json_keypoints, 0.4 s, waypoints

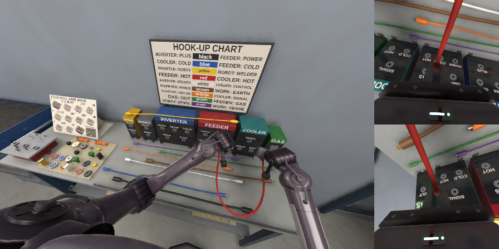R 628 -231 1062, 66 -7 -75, 14 99 3, 16. L 604 -2 1064, 56 2 -83, -18 98 -10, 16. Base. Camera 136 25 1609, 71 24 -66, 32 -95 0
{"right": {"points": [548.2, -222.0, 1151.7, 625.1, -248.5, 1061.6, 630.1, -213.3, 1062.6]}, "left": {"points": [536.9, -4.2, 1163.8, 600.4, 15.2, 1062.3, 606.8, -19.7, 1065.9]}, "base": [0.0, 0.0, 0.000]}

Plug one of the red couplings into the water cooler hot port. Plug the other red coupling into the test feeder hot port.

{"right": {"points": [575.9, -229.6, 1073.1, 656.7, -234.0, 983.9, 655.7, -214.0, 984.2]}, "left": {"points": [560.1, -47.6, 1077.7, 633.4, -32.7, 983.3, 635.6, -52.6, 983.9]}, "base": [0.0, 0.5, 0.000]}
